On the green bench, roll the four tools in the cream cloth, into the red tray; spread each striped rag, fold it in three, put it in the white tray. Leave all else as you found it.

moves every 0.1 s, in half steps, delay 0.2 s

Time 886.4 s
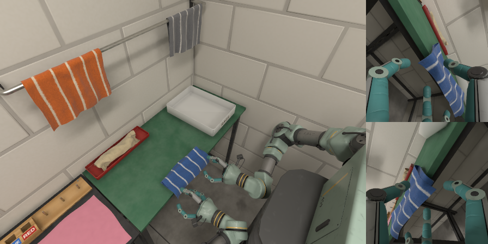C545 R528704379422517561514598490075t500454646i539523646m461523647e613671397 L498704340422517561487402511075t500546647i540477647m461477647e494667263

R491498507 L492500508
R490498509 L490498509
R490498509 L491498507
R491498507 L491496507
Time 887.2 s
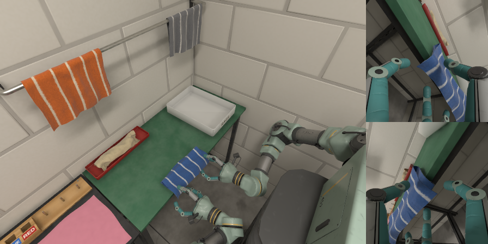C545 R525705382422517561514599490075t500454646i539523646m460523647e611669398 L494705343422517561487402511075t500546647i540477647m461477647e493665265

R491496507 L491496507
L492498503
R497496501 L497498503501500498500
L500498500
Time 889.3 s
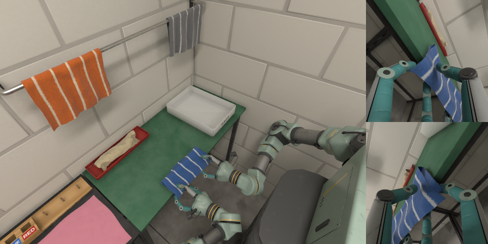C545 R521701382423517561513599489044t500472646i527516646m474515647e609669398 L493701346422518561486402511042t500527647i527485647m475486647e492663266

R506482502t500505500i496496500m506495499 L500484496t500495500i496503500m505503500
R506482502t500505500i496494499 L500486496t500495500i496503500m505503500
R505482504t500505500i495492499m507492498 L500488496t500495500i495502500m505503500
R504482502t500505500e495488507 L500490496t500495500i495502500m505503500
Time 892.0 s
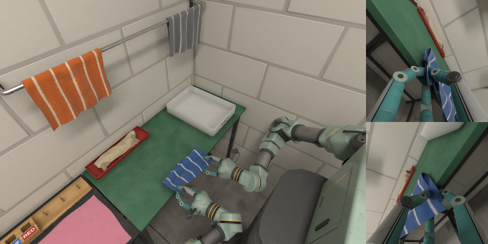C545 R523699383423519561515598488027t500499647i514523652m475524650e610666400 L493697345422518561486402511003t500509647i508494646m493493648e491661265

R501484498504498506500i486477494
Rt500507495i482473488m514484493
R500490496t500519488i467463474m526483485
Rt500528478i456456455m536478472
R499488493t500527477i455455450m536478469
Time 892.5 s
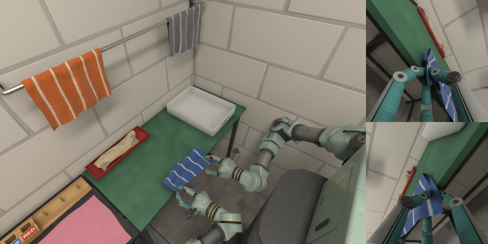C545 R524698384423518561514598489018t500503645i511526652m483511646e611666400 L493697345423518561486402511003t500509647i508494646m493493648e491661265

Rt500524479i463456454m535478470 Lm538525460
R503502497i468460459
R504502500i469461460
R506502500i471461462
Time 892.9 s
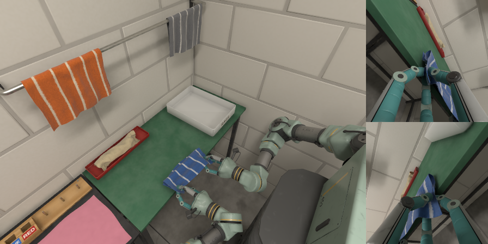C545 R523695383422515561512599490012t500504644i497520646m484508645e610666400 L493697345423517561486402511003t500509647i508494646m493493648e491661265

R506500500m535482471
hold
R506502500i479464467
Rt500519483i493474482m533494477
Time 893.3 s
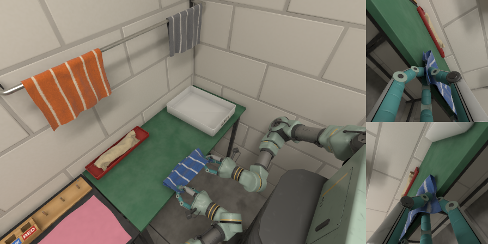C545 R523695383422515561512599490016t500509641i479509634m485495641e610666400 L493697345423517561486402511003t500509647i508494646m493493648e491661265

R506502500i494476484m533497479
Rt500518484i494475484
Rt500516486
hold
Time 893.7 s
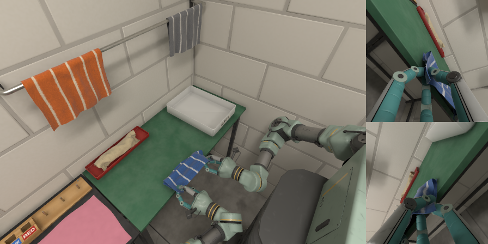C545 R523695383422515561512599490020t500512639i478507632m484491640e610666400 L493697345423517561486402511003t500509647i508494646m493493648e491661265

hold
hold
Rt500516485
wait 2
R507506499t500512489i494481487m530496482
R506508496t500494499i508490500m519502493
Rt500473506i531501511m501512503
R504510495t500467507i541508514m493518506 L498498495
R505510493497500497500t500467506i545511515m491522507
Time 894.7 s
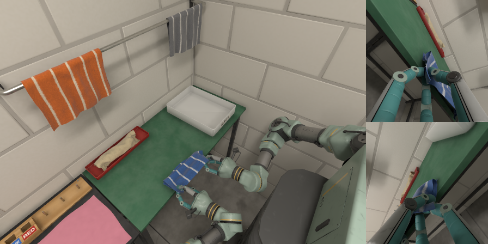C545 R523695382422515561512599491013t500504641i481505632m483489640e610666400 L493697345423517561486402511003t500509647i508494646m493493648e491661265

R503510493t500473502i542510510m492519505
Rt500467504i494491497m514500496
R502504494499500497500t500473504i466479481m532486483
Rt500468499i496500500m500501500
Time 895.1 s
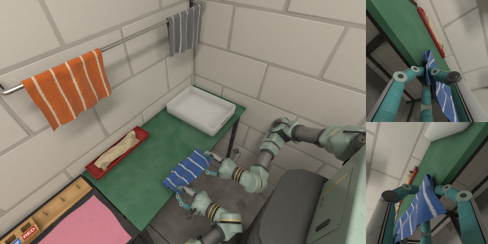C545 R523696382422517561513599489044t500464648i526513647m478512647e610667399 L493697344422517561486402511003t500509647i508494646m493493648e491661265

R502502496t500488496
R501502498t500501496
R501502498t500513498
Rt500514500
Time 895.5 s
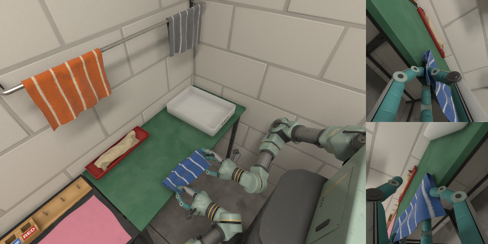C545 R523697381422518561514598489053t500443647i520512646m480512646e610667399 L493697344422517561486402511003t500509647i508494646m493493648e491661265

R503500499t500512500
R503500499t500512500
R503502499t500512500
Rt500512500
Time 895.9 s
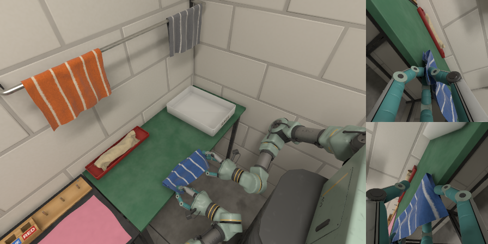C545 R523698381422518561514598489045t500459647i522513647m478513646e610667399 L493697344422517561486402511003t500509647i508494646m493493648e491661265

R501500498t500512500
Rt500505498i492495497m507496497
Rt500516493i476486487m523486488
Rt500503500i499499500m501500500
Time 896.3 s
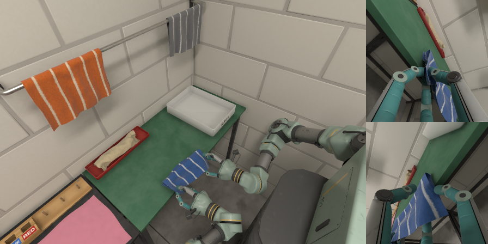C545 R523698381422518561514598489036t500471646i521512646m479512646e610667399 L493697344422517561486402511003t500509647i508494646m493493648e491661265

Rt500509498i493496496m507496497
Rt500497504i514509506m487508506
Rt500498502i510506503
Ri510506504m491505504
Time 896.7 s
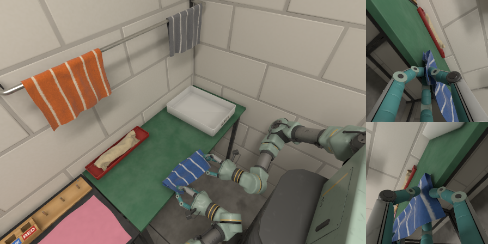C545 R523698381422518561514598489017t500479644i512507643m487507643e610667399 L493697344422517561486402511003t500509647i508494646m493493648e491661265

Rm496502501
hold
hold
R501496498t500503500i497498500m503498500
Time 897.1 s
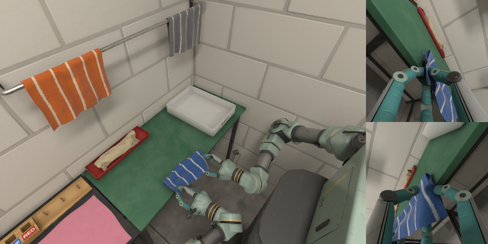C545 R523698381422518561514598489034t500475646i521512647m478512647e610667399 L493697344422517561486402511003t500509647i508494646m493493648e491661265

R502496496t500505500i496498500m505498500
Ri496497500
R502496496t500505500i496497500m505497500
R502494496t500505500i496497500m504497500
Rt500505500i495498500m504497500
Rt500505500i495498500m505497500
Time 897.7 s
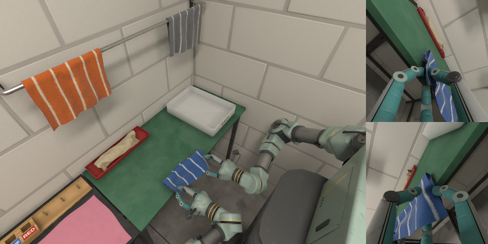C545 R523698381422518561514598489022t500481646i517509647m484510647e610667399 L493697344422517561486402511003t500509647i508494646m493493648e491661265

R502496496t500505500i495498500m505497500
Rt500505500i495497500m505497500
Rt500505500i495497500m505497500
R503496499t500505500i495497499m506497499
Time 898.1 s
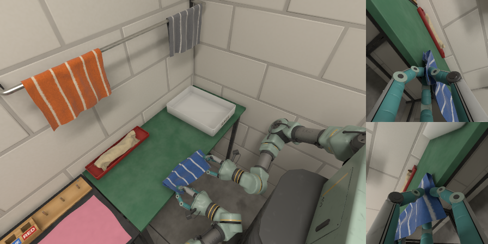C545 R523697381422518561514598489010t500488647i511507647m489506647e610668398 L493697344422517561486402511003t500509647i508494646m493493648e491661265

Rt500505500i494497499m506497499
Rt500506500i493496499m507496499
R500496500t500507499m503498498
Rt500509496i489494494m512493494
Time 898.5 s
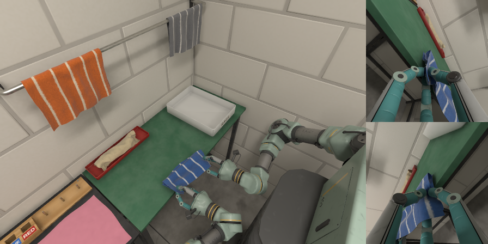C545 R523697381422518561514598489006t500490648i510506648m490506649e610668398 L493697344422517561486402511003t500509647i508494646m493493648e491661265

Rt500522487i473485480m528484480
R501496498t500531478i463479465m540477464
Rt500533474i462480461m543474457
Ri463481462
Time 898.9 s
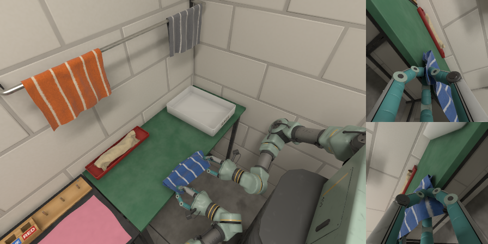C545 R523697381422518561514598489000t500494648i506501647m490507649e610667399 L493697344422517561486402511003t500509647i508494646m493493648e491661265

Rm542475458
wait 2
R499490502498500499500 L497490501499500497500e492486508
R496482505497500497500 L497480503497500497500e486478507
R490468509494500493500 L491466505495500491500
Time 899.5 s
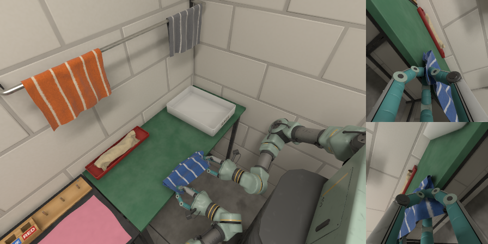C545 R523697381422518561514598489000t500494647i506501646m491507649e610667399 L493697344422518561486402511003t500509647i508494646m493493648e490661265

R487462510491500490500 L488458508491500490500
R485454511488500486500 L485450511491500485500
R485450511487500484500e482458523 L485446511489500485500
R485448511487502484500 L485444511487502484500
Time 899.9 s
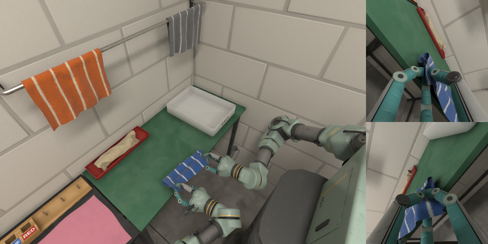C545 R521692383424525560519597484000t500494647i506501646m491507649e609664401 L491691346424525560480403515003t500509647i508494646m493493648e487655265

R485448511487504484500 L483442510485504483500
R483448510487506484500 L483444510485506483500
R484450508485506483500 L484444508485506483500
R484450506485506483500 L484446508485504483500e472420499
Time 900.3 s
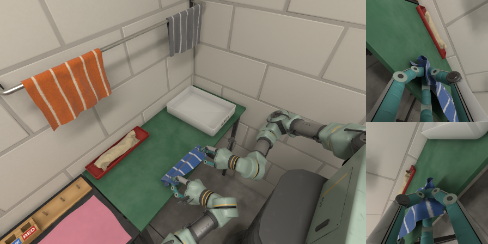C545 R518684385428537559528593476000t500494647i506501646m491507649e605658404 L488682348428537559471407523003t500509647i508494646m493493648e482645265

R487452505485504483500 L484448508485504483500
R488454503487504484500 L484450508485504483500
R491458501487506484500 L484456508487506484500
R495464496488510486500 L484462508488508486500
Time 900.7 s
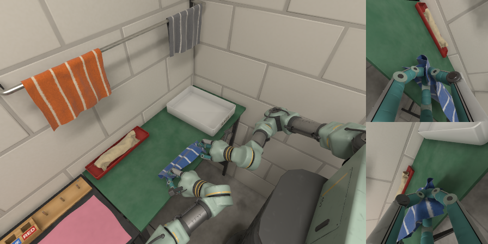C545 R516676386434549557537587468000t500494647i506501646m491507649e601653405 L485674350434549557463413532003t500509647i508494646m493493648e478632265

R500468489489514489500 L482468507491512490500
R506474485492518492500 L482470507494516493500
R508476482493522495500e457514469 L482474506495518496500
R510478481495524496500e453502473 L484474506495518496500
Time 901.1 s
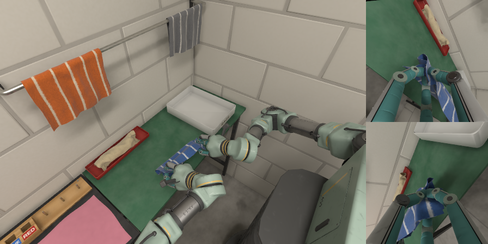C545 R515671385443558558540582458000t500494647i506501646m491507649e594653402 L481668352442557558460418541003t500509647i508494646m493493648e476623262

R506474476496522498500e447476482 L484474506495518496500
R501472472496518498500e438422502 L485476509495518496500
R502472475496520498500e431370514 L485474509494518498500
R507472479495522496500e432348512 L485476509494518498500
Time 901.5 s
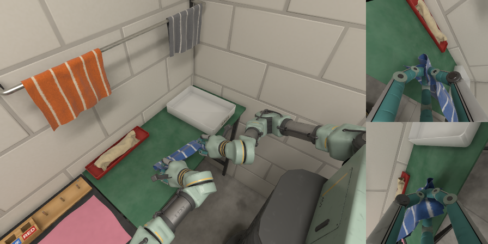C545 R516668382450560563536580452000t500494647i506501646m491507649e586650399 L479665353449560562462420546003t500509647i508494646m493493648e474617257

R511472483495526496500 L485474511495518496500
R510474482493524495500 L487474510495518496500
R509474480493524495500 L486472512497518497500
R507476479493522495500 L489474511497518497500
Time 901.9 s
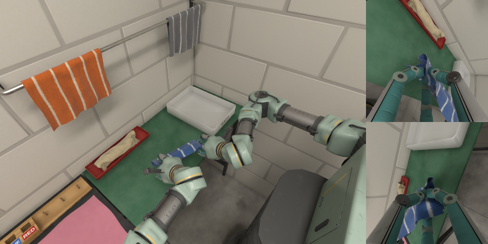C545 R517663379460562568530578446000t500494647i506501646m491507649e574623400 L476661355457563565466422553003t500509647i508494646m493493648e474612254

R505474478494522498500e463420469 L488474512497516497500e499490491
R504476480494522498500e469430470 L491476511494516498500e500474496
R503476482494520498500e474438469 L492478510496514498500e501470498
R504482486496516498500e482456475 L494482508496512498500e500472500
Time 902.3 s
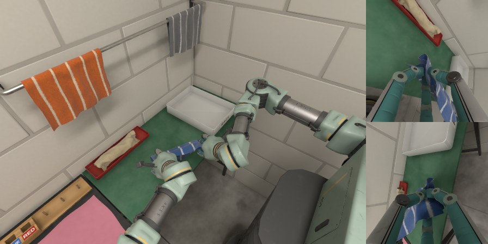C545 R518660375470565570524576440000t500494647i506501646m491507649e567608395 L474657357465565567470424558003t500509647i508494646m493493648e473609251

R503484488496512498500e489466485 L497484507499510497500
Re493484491
hold
hold
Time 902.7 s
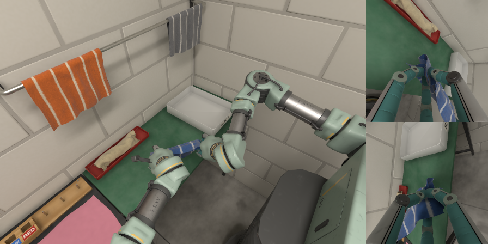C545 R518658373477567571520574436000t500494647i506501646m491507649e565600391 L473655359470566568473425561003t500509647i508494646m493493648e474605251

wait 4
R504496502
L504498500
R506498502
hold
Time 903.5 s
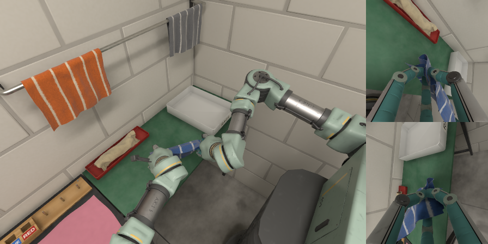C545 R518657373477567571520574436000t500494647i506501646m491507649e565600391 L473655359470566569473425561003t500509647i508494646m493493648e474605251

R504498500
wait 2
B501500497
B505501489
B510503477
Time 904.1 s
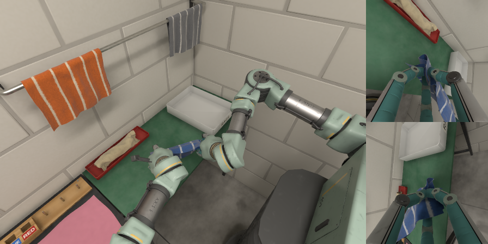C545 R518657374477567571520574436000t500494647i506501646m491507649e565600391 L473655359470566569473425561003t500509647i508494646m493493648e473605251

B515505465
B520506454
B525507444
B529507435
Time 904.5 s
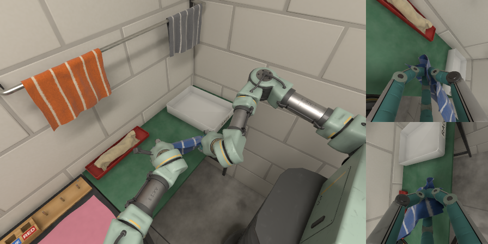C545 R521657381482567572515574435000t500494647i506501646m491507649e570600397 L475655370475566571478425562003t500509647i508494646m493493648e466605266

L504496500499500502500 B532508428
B534508423
B535508419
B535508418
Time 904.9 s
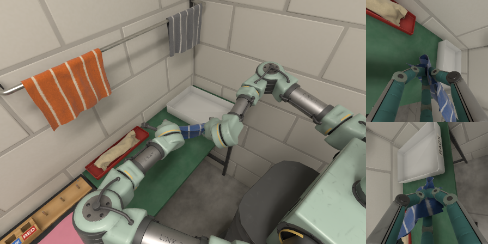C545 R530658402497567574503574433000t500494647i506501646m491507649e582600407 L483655399489566574490425566003t500509647i508494646m493493648e454605300

B535508420
B534508423
B532508427
B528508434
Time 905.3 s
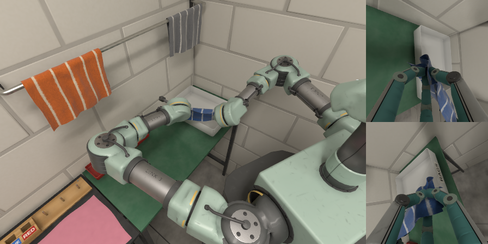C545 R547658423514567573487574434000t500494647i506501646m491507649e599599416 L501655431507567574506425566003t500509647i508494646m493493648e450605342

B525507443
B521505452
B516504463
B510503475
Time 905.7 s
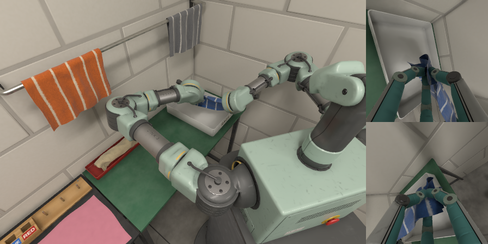C545 R565658437528567569474574438000t500494647i506501646m491507649e612599420 L521655455521567572519425564003t500509647i508494646m493493648e452605372

B505502488
hold
hold
hold
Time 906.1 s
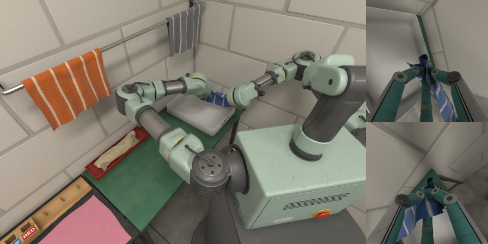C545 R570658440531567567471574439000t500494647i506501646m491507649e616599421 L527655460525567570522425563003t500509647i508494646m493493648e454604381

hold
hold
hold
hold
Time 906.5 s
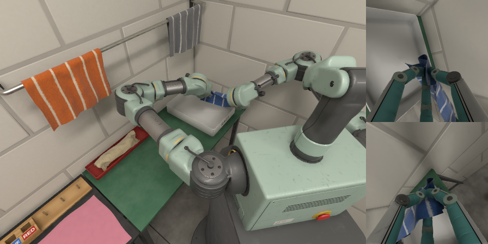C545 R570657440531567567471574439000t500494647i506501646m491507649e616600421 L526655459525566571522425563003t500509647i508494646m493493648e454605380

hold
R496498500 L497496503
R488498508500502500500e491506501 L489496511500502500500
R478498517497504501500e481502499 L480498522497502501500
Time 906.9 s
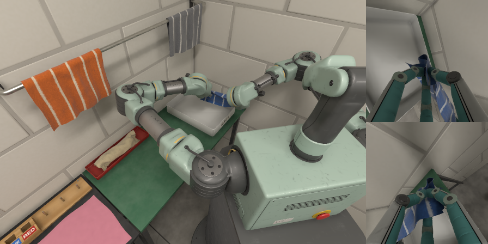C545 R570657440531567567471574439000t500494647i506501646m491507649e616600421 L527655460525566571522425563003t500509647i508494646m493493648e454605380

R471498522497506501500e473500497 L474498530497504501500
R467498527497508501500e471498496 L470498535497504501500
R464500528497508501500 L468498539497506501500
R463500530498508504500 L468500539
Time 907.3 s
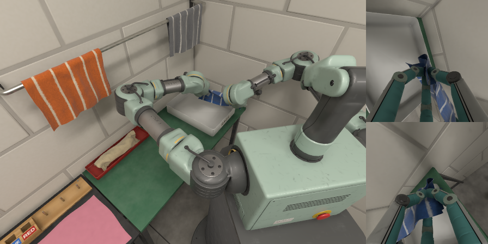C545 R566658443533568566470573439000t500494647i506501646m491507649e611599420 L523655464525568569523426563003t500509647i508494646m493493648e453604380

R464502528497506503500 L472500540497504503500
R467502527497506503500 L474502541497504503500
R469502526497508501500 L477502540497506503500
R472504525499508502500 L479504539497506501500
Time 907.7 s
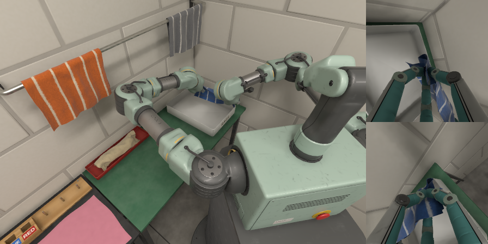C545 R559658448535570563466572439000t500494647i506500646m491507649e606601420 L517656471527569567525428564003t500509647i508494646m493493648e454603381

R473504523499508502500 L481504535497506501500
R474504521498508504500 L485504535497504501500
R477506523497508503500 L488504534497504503500
R480510522494506504500 L490508535494504504500
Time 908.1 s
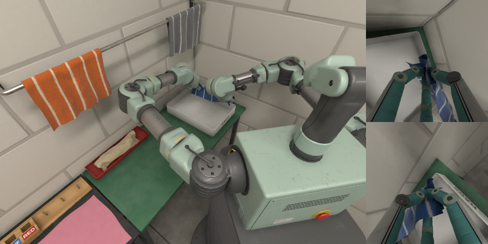C545 R554659453538571560463571440000t500494647i506500646m491507649e600605419 L513657478529571565528429565003t500509647i508494646m493493648e457604383

R484512523491506507500 L492514536491504505500
R487520525490504509500 L495520537487502505500
R490526528487506510500 L497528538486502507500
R496534529487506510500 L500532535485502509500
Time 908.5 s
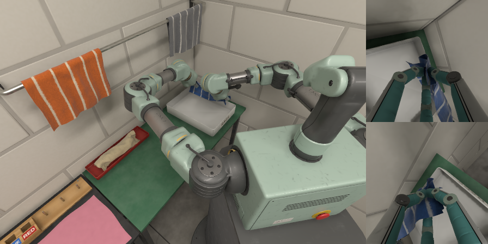C545 R550662457538574555458567439000t500494647i506500646m491507649e597610418 L511659484528574561531433567003t500509647i508494646m493493648e462606387

R500536526487506510500 L505538530485502509500
R505538519490504509500e502554496 L508538523486500507500
R508540512490502509500e505550498 L509538515489500506500
R510538508492500508500 L510538508491500505500
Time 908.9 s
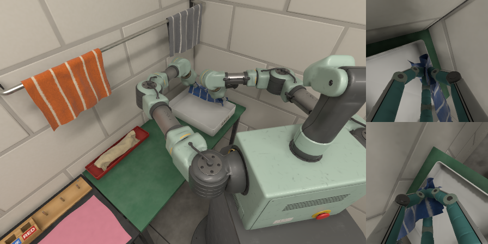C545 R549668462536580547452560435000t500494647i506500646m491507649e596617418 L511666491526580554535441572003t500509647i508494646m493493648e472610394

R508536506493500506500 L508536506494500504500
R507528503 L507530503495500502500
R506522500497500503500 L504522500497500503500
R505512498
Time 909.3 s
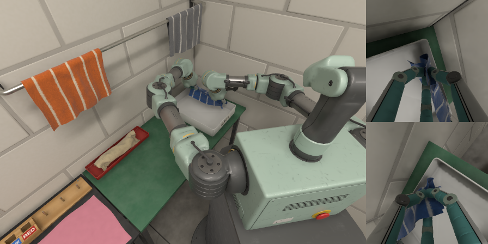C545 R550675464533584543450554433000t500494647i506500646m491507649e598623418 L512673493524584549537446575003t500509647i508494646m493493648e478614397

R503504497 L502502496499500502500
L502498496
hold
hold
